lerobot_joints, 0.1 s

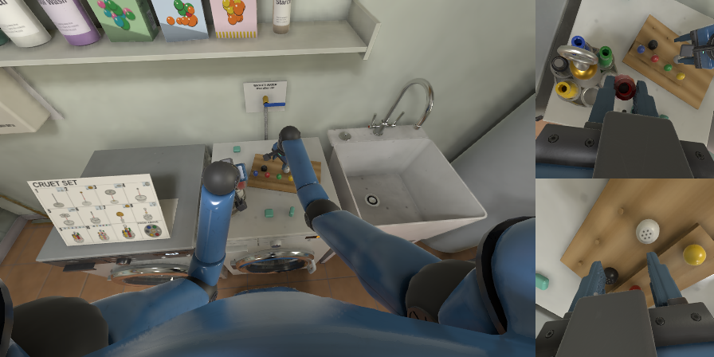R joints -9 35 62 3 -83 62, 690 -113 79, 25 8 -96, -76 -59 -25, 55. L joints -27 10 135 -16 -109 26, 496 71 275, 62 -2 -79, 11 -99 12, 26. Torso joints 749. Base. Camera 101 -6 813, 56 -5 -83, -8 -100 0
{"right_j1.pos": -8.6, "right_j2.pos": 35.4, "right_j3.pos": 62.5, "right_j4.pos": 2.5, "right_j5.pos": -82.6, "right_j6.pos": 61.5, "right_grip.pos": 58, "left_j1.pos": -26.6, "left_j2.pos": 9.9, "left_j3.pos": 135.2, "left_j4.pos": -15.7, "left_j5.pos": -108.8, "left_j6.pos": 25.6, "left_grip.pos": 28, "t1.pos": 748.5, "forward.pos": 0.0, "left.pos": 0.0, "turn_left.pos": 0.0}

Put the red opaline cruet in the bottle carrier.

{"right_j1.pos": -9.0, "right_j2.pos": 35.1, "right_j3.pos": 62.1, "right_j4.pos": -2.3, "right_j5.pos": -82.5, "right_j6.pos": 48.6, "right_grip.pos": 58, "left_j1.pos": -28.3, "left_j2.pos": 6.0, "left_j3.pos": 134.9, "left_j4.pos": -17.9, "left_j5.pos": -109.8, "left_j6.pos": 27.1, "left_grip.pos": 0, "t1.pos": 748.7, "forward.pos": 0.1, "left.pos": -0.1, "turn_left.pos": 0.0}
